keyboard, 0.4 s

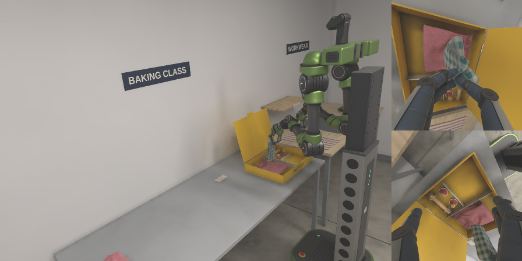R 767 775 2033, -20 98 -1, 19 3 -98, 126, tips 0 -75 145, 12 74 146, -12 74 147. L 514 788 1857, -20 94 27, -69 -33 64, 0, tips 0 5 145, 12 -6 147, -12 -6 147. Base. Camera 1040, -3 32 95, 99 10 0

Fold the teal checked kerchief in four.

B -2 115 -0.1
